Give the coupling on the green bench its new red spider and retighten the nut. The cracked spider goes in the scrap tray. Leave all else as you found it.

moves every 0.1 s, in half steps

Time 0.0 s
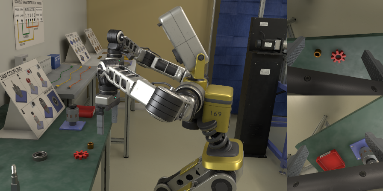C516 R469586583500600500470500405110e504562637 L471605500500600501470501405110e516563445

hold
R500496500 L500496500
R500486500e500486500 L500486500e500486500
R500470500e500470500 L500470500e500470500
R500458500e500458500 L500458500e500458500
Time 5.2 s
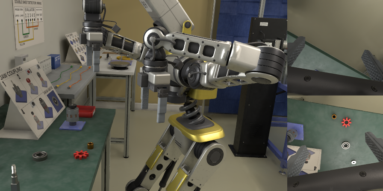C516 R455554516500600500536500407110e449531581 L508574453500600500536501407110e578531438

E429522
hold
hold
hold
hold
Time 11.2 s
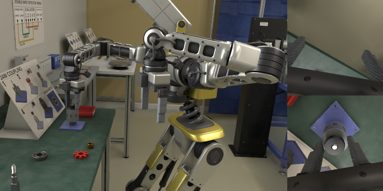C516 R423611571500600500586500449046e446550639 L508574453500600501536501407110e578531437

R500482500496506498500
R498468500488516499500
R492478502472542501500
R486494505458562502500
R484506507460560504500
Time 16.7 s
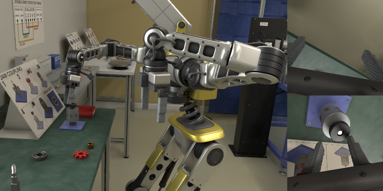C516 R417607571488594468551478417046e455553654 L508574453500600500536501407110e578531438

R530516508
R523516521
R514516529
R502516532
R490516531
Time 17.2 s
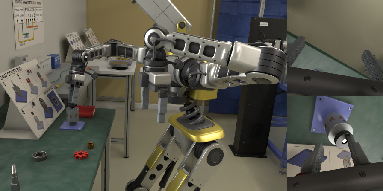C516 R421608576488594467551477417046e459553658 L508574453500600501536501407110e578531438

R479516523
R473516511
R470516500e483494481
R475516487
R485516479
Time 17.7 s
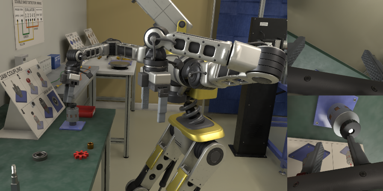C516 R415607576489594468551477417046e457552657 L508574453499600500536501407110e578531438

R497516474
R511516475
R521516481
R528516493
R530516504
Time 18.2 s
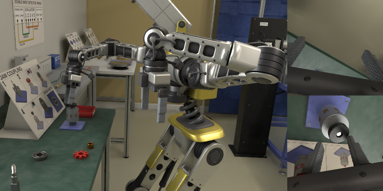C516 R418607571488594468551478417046e455552654 L508574453500600501536501407110e578531437

R527516517
R519516527
R506516532
R494516532
R481516525
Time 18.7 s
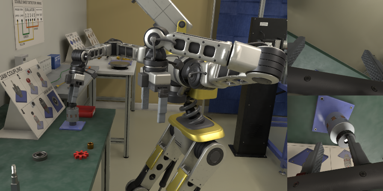C516 R420607577488594467551477417047e459553659 L508574453500600501536501407110e578531437

R475516515
R472516503
R474516491
R481516481
R491516476
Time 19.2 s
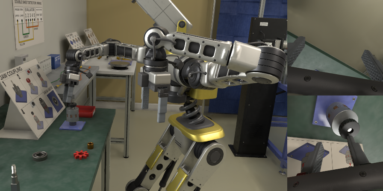C516 R415607575489594468551478417046e457553656 L508574453499600500536501407110e578531438

R505516476
R517516479
R525516489
R528516497
R520516503
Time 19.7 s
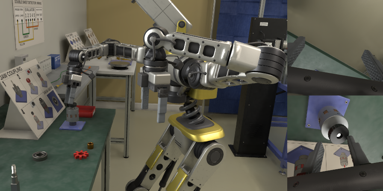C516 R419607571488594467551478417046e456553655 L508574453500600501536501407110e578531437

R512516503
hold
hold
hold
R504502504508510496500
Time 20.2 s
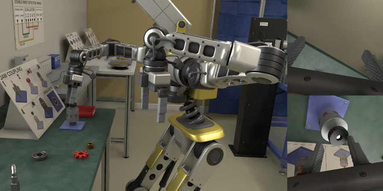C516 R419607572488594468550478416046e456553655 L508574453500600500536501407110e578531437

R504490506514524493500e487484483
R504484502519550489500e476476467
R508486498525576483500e465472448
R510494495525586477500
R512500495521582475500
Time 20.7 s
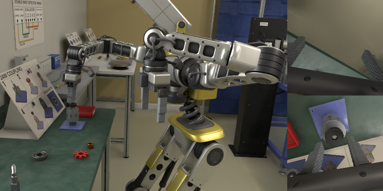C516 R421604571492599494491493401046e450548645 L508574453500600500536501407110e578531438

R512508495513564479500
R508514498507540486500
R504522500504520494500
R502524500
R500516500500500500500
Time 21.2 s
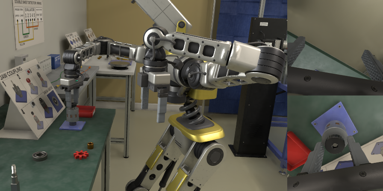C516 R423609571500600500464500407046e446548639 L508574453500600500536501407110e578531438

R500506500
hold
hold
R500500500500484500460
R500498500500464500460
R500498500500440500466
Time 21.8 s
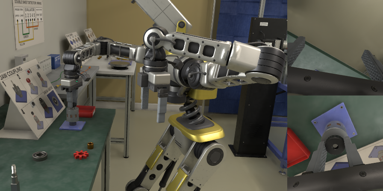C516 R423609571500600500477500403034e446549639 L508574453500600500536501407110e578531438

R500498500500422500500e500498500
R500496500500416500500
R500496500500414500500
R500498500500414500500
R500498500500420500500
